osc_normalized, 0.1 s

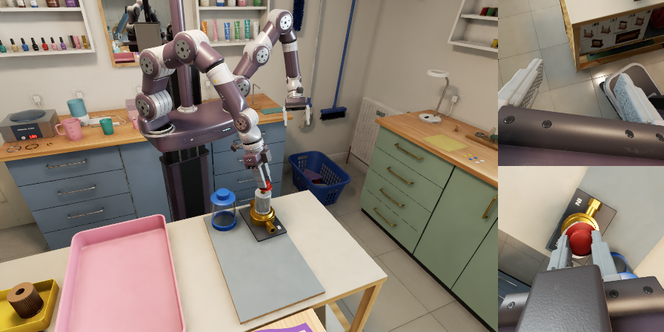R 485 0 1091, 31 13 -94, 42 -91 1, 29. L 236 415 1109, 54 -35 -77, -64 -76 -10, 94. Base. Camera 1068 -531 1654, -66 53 -54, 61 79 1

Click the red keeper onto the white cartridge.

[-0.017, 0.006, -0.034, 0.006, -0.001, 0.008, 0.99, 0.000, 0.000, 0.000, 0.000, 0.000, 0.000, -1.00, 0.000, 0.000, 0.000]
